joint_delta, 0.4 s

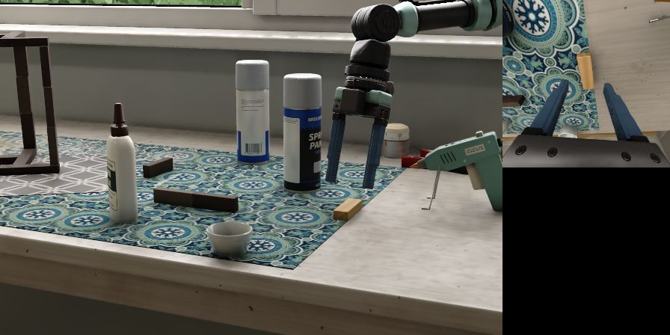R joints -67 -53 21 137 25 -72 -31, 178 92 57, 4 29 -96, -99 14 0, 56. Torso joints 672. Camera -313 1266 389, 48 -84 -24, -87 -49 -1

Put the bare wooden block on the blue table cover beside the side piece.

R481517488428493553485500
